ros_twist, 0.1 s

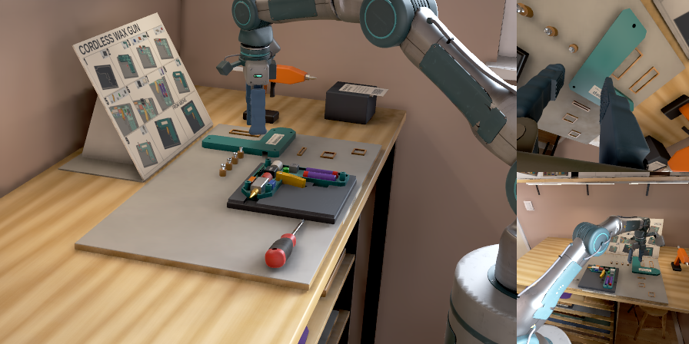R 635 -424 78, -1 -10 -100, 36 -93 9, 59. Base. Camera 201 1349 628, 22 -91 -35, -97 -25 5

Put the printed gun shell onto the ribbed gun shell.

twist: {linear: {x: 0.049, y: -0.039, z: -0.034}, angular: {x: -0.03, y: -0.09, z: -0.96}}
gripper: {position: 0.059}
cmd_vel: {linear: {x: 0.000, y: 0.000}, angular: {z: 0.00}}
